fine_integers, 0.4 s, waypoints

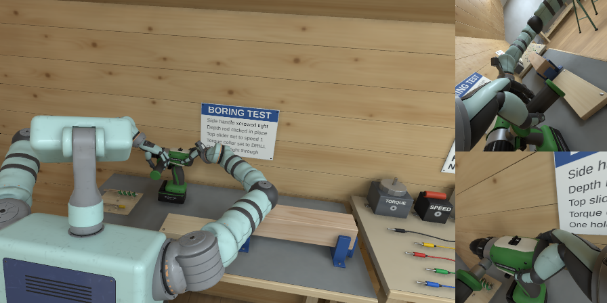R 687 -21 218, -9 85 -52, 99 11 1, 53, tips 13 9 104, 19 75 105, 5 75 105. L 575 44 227, 7 -20 -98, -6 98 -21, 25, tips 14 -20 104, 19 -57 105, 3 -58 105. Base. Camera -345 -344 776, 89 12 -43, 16 -99 5
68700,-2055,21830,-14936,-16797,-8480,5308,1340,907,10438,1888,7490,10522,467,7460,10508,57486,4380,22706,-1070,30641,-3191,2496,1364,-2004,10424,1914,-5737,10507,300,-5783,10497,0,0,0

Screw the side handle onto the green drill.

68712,-2420,21425,-15006,-16776,-8372,3782,1255,4398,9441,1718,4825,10149,402,5898,10231,57712,4021,22681,-972,29426,10196,1075,1628,-5088,9206,1732,-3667,9780,330,-4707,10153,2,48,1
